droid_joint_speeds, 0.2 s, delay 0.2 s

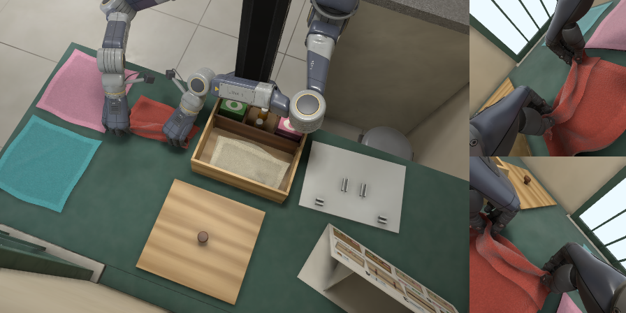R joints 69 55 -75 102 54 -72 4, 504 -269 33, 0 0 -100, 95 32 0, 0, tips 15 37 125, 21 52 126, 2 48 126, -13 47 122, -28 49 109. L joints 1 84 -99 88 47 -69 77, 468 -118 26, 0 0 -100, -93 36 0, 0, tips 15 -39 125, 23 -53 126, 1 -51 126, -13 -47 121, -28 -49 109. Torso joints 500. Base. Camera 891 154 1130, -36 -6 -93, -33 94 7

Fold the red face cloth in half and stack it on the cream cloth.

[-0.03, 0.02, -0.03, -0.06, 0.00, 0.06, 0.00, 1.00, 0.000, 0.000, 0.000, 0.000, 0.000, 0.000, 0.000, 0.000, 0.000, 0.000, 0.000, 0.000, 0.000, 0.000, 0.000, -0.01, 0.00, 0.00, -0.02, 0.00, 0.00, 0.00, 1.00, 0.000, 0.000, 0.000, 0.000, 0.000, 0.000, 0.000, 0.000, 0.000, 0.000, 0.000, 0.000, 0.000, 0.000, 0.000, -0.003, 0.000, 0.000, 0.00]
